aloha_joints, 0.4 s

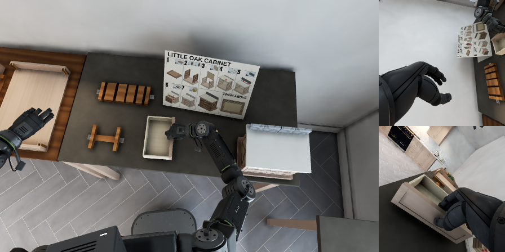R joints 29 32 -40 71 99 -57 -79, 521 -125 949, 7 33 -94, 21 92 34, 11, tips 12 23 104, 19 47 105, 4 48 105, -8 34 51, -18 34 46. L joints 119 86 -112 124 85 -25 -30, 521 270 1312, 70 0 -71, -36 86 -35, 28, tips 13 -19 104, 20 -59 105, 5 -60 106, -8 -34 55, -18 -33 50. Torso joints 913. Base. Camera 170 -165 2087, 33 -4 -94, -10 -99 1
[2.078, 1.497, -1.960, 2.166, 1.489, -0.443, -0.525, 0.35, 0.013, -0.019, 0.104, 0.020, -0.059, 0.105, 0.005, -0.060, 0.106, -0.008, -0.034, 0.055, -0.018, -0.033, 0.050, 0.515, 0.559, -0.692, 1.247, 1.727, -1.001, -1.375, 0.14, 0.012, 0.023, 0.104, 0.019, 0.047, 0.105, 0.004, 0.048, 0.105, -0.008, 0.034, 0.051, -0.018, 0.034, 0.046, 0.913, 0.000, 0.000, 0.000]

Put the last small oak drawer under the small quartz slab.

[2.078, 1.496, -1.961, 2.164, 1.491, -0.443, -0.526, 0.35, 0.013, -0.018, 0.104, 0.020, -0.059, 0.105, 0.005, -0.061, 0.106, -0.008, -0.035, 0.055, -0.018, -0.033, 0.049, 0.203, 0.842, -0.652, 1.803, 1.645, -0.752, -1.094, 0.00, 0.014, 0.037, 0.100, 0.018, 0.040, 0.103, 0.004, 0.041, 0.102, -0.008, 0.034, 0.050, -0.018, 0.034, 0.044, 0.913, 0.000, 0.000, 0.000]
